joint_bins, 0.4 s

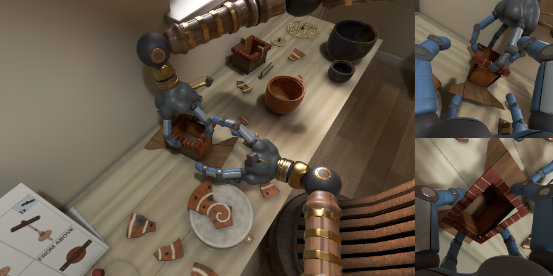R joints 20 71 -87 64 84 -92 -33, 742 -71 113, -26 7 -96, 22 98 1, 110, tips 0 -63 179, 78 3 178, -1 67 178, -79 3 178. L joints 48 54 -129 123 -36 -74 -104, 618 -5 144, 92 -26 -28, 19 -34 92, 173, tips 0 95 179, 95 0 179, -2 -98 178, -95 0 179. Torso joints 411. Base. Camera 546 334 720, 17 -53 -83, -96 -29 -2

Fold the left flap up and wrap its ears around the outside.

128 128 128 128 128 128 128 123 128 128 128 128 128 128 128 128 128 128 128 128 125 130 126 127 123 127 123 225 128 128 128 128 128 128 129 129 128 128 128 128 128 128 128 128
